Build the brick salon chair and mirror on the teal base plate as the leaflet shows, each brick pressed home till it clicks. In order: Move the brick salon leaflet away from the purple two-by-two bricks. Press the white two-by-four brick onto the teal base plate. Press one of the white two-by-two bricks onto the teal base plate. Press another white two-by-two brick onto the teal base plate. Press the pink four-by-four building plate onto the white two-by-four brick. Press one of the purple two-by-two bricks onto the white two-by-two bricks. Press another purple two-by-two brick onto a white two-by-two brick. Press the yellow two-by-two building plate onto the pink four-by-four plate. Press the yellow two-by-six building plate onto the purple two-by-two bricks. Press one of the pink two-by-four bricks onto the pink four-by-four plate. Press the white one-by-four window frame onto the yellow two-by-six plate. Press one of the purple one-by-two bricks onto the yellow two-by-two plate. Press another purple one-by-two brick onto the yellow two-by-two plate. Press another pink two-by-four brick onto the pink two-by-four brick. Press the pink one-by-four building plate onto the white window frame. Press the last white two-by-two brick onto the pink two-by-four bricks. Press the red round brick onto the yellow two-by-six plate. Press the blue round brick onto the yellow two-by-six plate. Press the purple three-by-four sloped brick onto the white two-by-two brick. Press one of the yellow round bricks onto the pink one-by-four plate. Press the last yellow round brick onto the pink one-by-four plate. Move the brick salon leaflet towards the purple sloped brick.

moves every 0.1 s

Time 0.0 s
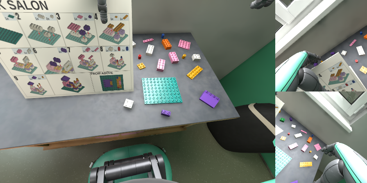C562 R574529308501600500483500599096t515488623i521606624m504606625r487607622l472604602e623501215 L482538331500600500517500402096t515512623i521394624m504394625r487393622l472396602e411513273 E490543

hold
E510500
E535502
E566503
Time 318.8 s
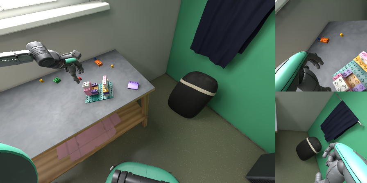C552 R589542285501600500521500598028t516517607i516576608m507543574r490540566l478540559e618512185 L417600358500600500514500401058t515493624i523418625m506423625r490460566l479461559e379524264 E512540

L485502516500504500500t500489500i500512500m500505500
L484502516500504500500t500489500i500507500m500504500
L484501517500505500500t500490500i500505500
L484502517500505500500t500498499m500504499
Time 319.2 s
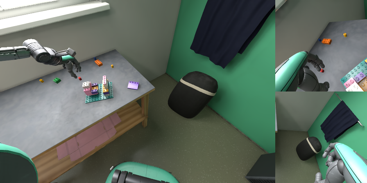C552 R589542285501600500521500598028t516517607i516576608m507543574r490540566l478540559e618512185 L410601365500600499507500400035t515480625i523429625m506431625r490460566l479461559e382520268 E512540

L484502517501504500500t501487497i499510498m500508497r500500498l500499498
L485503517501504500500t500497500i500501500m500499500r500500501l500499500
L485505517500505500500t501491499i500503499m500502499r500500499l500500499
L485507516500505500500t500503502i501496501m500496502r500500501l500500501
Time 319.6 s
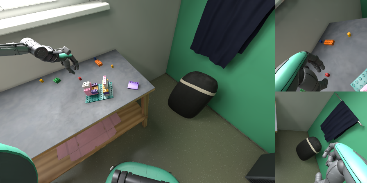C552 R589542285501600500521500598028t516517607i516576608m507543574r490540566l478540559e618512185 L405602372500600500501500400024t515473623i523434625m506434624r490460566l479460559e385519273 E512540

L486510514501504500500t500502501
L488511513501504500500m500497501l500500501
L490513510500504500500
L493515507
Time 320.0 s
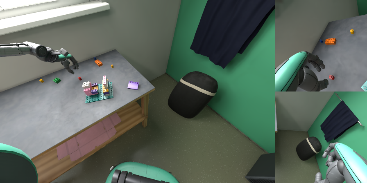C552 R589542285501600500521500598028t516517607i516576608m507543574r490540566l478540559e618512184 L399606378500600500495500400028t515475624i524431625m506431625r490460566l478461559e388523278 E512540

L496515504
L498513502501501500500
L499511500
L500509500
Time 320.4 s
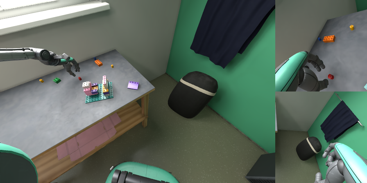C552 R589542285501600500521500598028t516517607i516576608m507543574r490540566l478540559e618512184 L397613379500600500492500400029t515475625i524431625m506431625r490460566l478461560e389526281 E512540

hold
L500501500
hold
hold
L499508500
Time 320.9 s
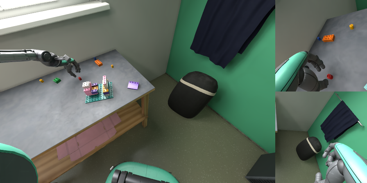C552 R589542285501600500521500598028t516517607i516576608m507543574r490540566l478540559e618512185 L397614379500600500492500400029t515475625i524431625m506431625r490460566l478461560e389526281 E512540

L499517501
L500522501
L500522501
L499520499
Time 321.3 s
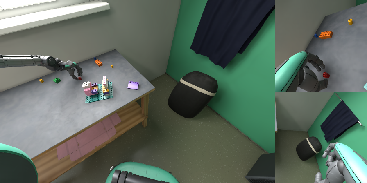C552 R589542285501600500521500598028t516517607i516576608m507543574r490540566l478540559e618512184 L397623380500600500492500400029t515475625i524431625m506431625r490460566l478461560e391530284 E512540

L500515499
L500508500
hold
hold
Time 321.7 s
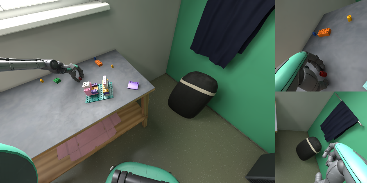C552 R589542285500600500521500598028t516517607i516576608m507543574r490540566l478540559e618512185 L397627380500600500492500400029t515475624i524431625m506431625r490460566l478461560e392532286 E512540

hold
L500498499
L500494499
L500493500
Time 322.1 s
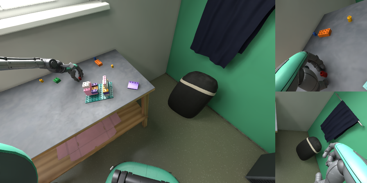C552 R589542285501600500521500598028t516517607i516576608m507543574r490540566l478540559e618512184 L397625380500600500492500400029t515475624i524431625m506431625r490460566l478461560e392531285 E512540

L500496500
hold
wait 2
Lt500494500i500505500m500505500
hold
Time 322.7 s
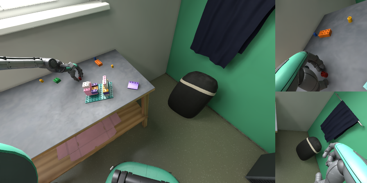C552 R589542285501600500521500598028t516517607i516576608m507543574r490540566l478540559e618512184 L397625380500600500493500400027t515474625i524432625m506432625r490460566l478461560e392531285 E512540

Lt500494500i500505500m500505500
Lt500495500i500505500m500505500
Lt500496500i500505500m500505500
Lt500495500i500506500m500505500
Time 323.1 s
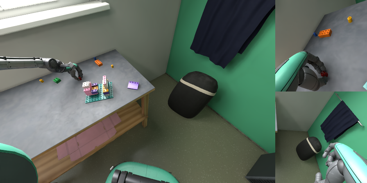C552 R589542285501600500521500598028t516517607i516576608m507543574r490540566l478540559e618512185 L397625380500600500492500400013t515467625i524439626m506439625r490460566l478461560e392531285 E512540

Lt500495500i500506500m500505500
Lt500500499i500501500m500505500
Lt500497499i499503499m500501499
Lt500492497i499505498m500502498r500500499l501500499
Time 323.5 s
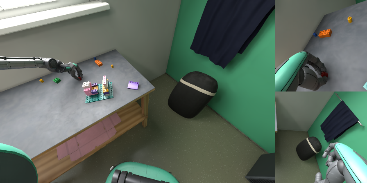C552 R589542285501600500521500598028t516517607i516576608m507543574r490540566l478540559e618512185 L397625380500600500492500400010t515467625i524441626m506443626r490460566l478461560e392531285 E512540

Lt501487497i499506498m500503498r500500497l501500497
hold
Lr500500497l501500497
Lt502490497r500500497l500500498
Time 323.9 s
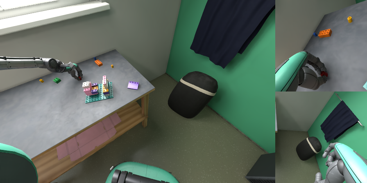C552 R589542285501600500521500598028t516517607i516576608m507543574r490540566l478540559e618512185 L397625380500600500492500400008t515464625i524442626m507442625r490460563l479461556e392531285 E512540

Li498506498l500500498
Lr500500497l500500498
hold
L500493500i499507498r500499497l500499498e502492502
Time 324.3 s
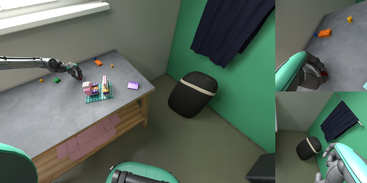C552 R589542285501600500521500598028t516517607i516576608m507543574r490540566l478540559e618512185 L397625380500600500492500400008t515465625i524441626m507442625r490460560l479461554e392531285 E512540

L500481500500499500500e499486498
L501467500500497501500e496479493
Re500500501 L502457497499493500500r500499498l500499498e496471489
L509453494500489500500
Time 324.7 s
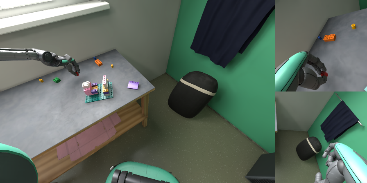C552 R589542285501600500521500598028t516517607i516576608m507543574r490540566l478540559e618512184 L398612379500600500498500400008t515464625i524442626m507442625r490459557l478459552e391522282 E512540

L518457488500485500500t502488496i498508497m499505497
L525468481499482500500t502487496m499506497r499498499e512457492
L530479477499480500500l500499500e509470492
L534489475499479501500i498509497m500505498e509478495
